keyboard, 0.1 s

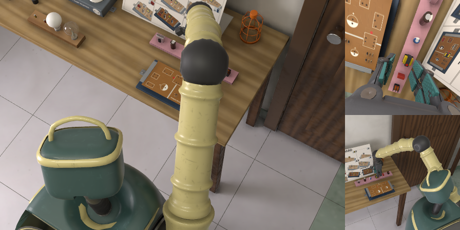R 27 1472 920, 0 100 -1, 47 1 88, 47. Camera 2360, -4 91 42, 100 5 0

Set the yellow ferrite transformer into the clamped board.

> a2 f3 w2 e1
